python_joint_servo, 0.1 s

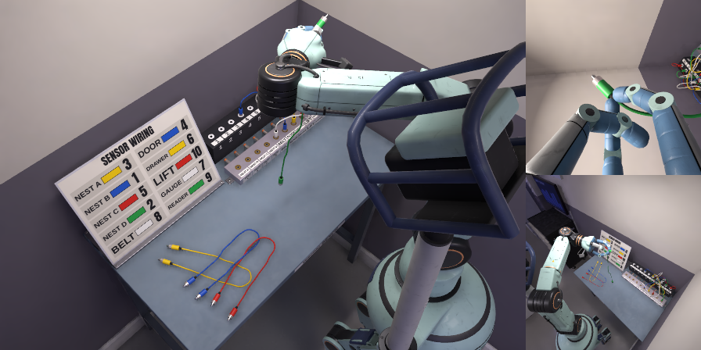R joints -41 -4 88 -82 106 -57, 402 10 644, 41 -89 -21, 37 38 -85, 14, tips 0 28 102, 9 3 143, -7 3 143. Torso joints 287. Base. Camera -89 673 1240, 41 -43 -80, -72 -70 0
arm.servo_j([-0.718, -0.064, 1.529, -1.433, 1.844, -1.002])
arm.gripper.move(0.014)
arm.move_thumb(0.000, 0.028, 0.102)
arm.move_index(0.009, 0.003, 0.143)
arm.move_middle(-0.007, 0.003, 0.143)
torso.move(0.287)
base.move(0.000, 0.000, 0.000)

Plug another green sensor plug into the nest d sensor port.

arm.gripper.move(0.000)
arm.move_index(-0.002, 0.003, 0.138)
arm.move_middle(0.004, 0.001, 0.137)
